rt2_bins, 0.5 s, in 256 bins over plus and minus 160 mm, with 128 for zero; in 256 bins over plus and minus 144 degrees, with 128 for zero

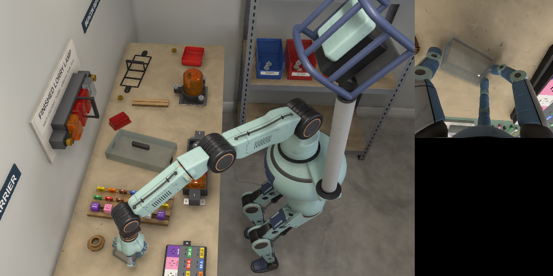R 625 323 27, 5 5 -100, -79 62 -1, 67, tips 0 -86 144, 17 11 147, -16 11 147. Base. Camera 438 916 1323, -8 -65 -76, -99 13 0

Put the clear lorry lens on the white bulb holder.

0 127 125 142 128 128 126 164 128 136 130 128 125 127 128 125 127 128 128 128
